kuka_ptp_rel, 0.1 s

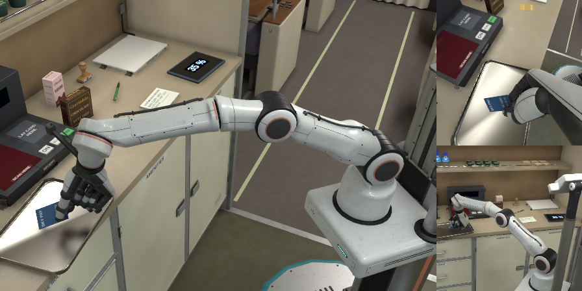R joints 9 56 41 -39 84 114, 878 -177 45, 62 13 -77, -55 -63 -55, 0, tips 19 55 176, 24 78 178, 9 63 94, -14 59 83, -31 58 76. Torso joints 495. Camera 878 802 979, -32 -73 -61, -93 36 5

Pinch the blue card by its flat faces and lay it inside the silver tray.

GRIP(9.9)
SET_thumb({thumb_x 1.2, thumb_y -5.8, thumb_z 0.1})
SET_index({index_x -0.9, index_y 6.8, index_z 0.0})
SET_middle({middle_x 0.0, middle_y 1.0, middle_z 2.0})
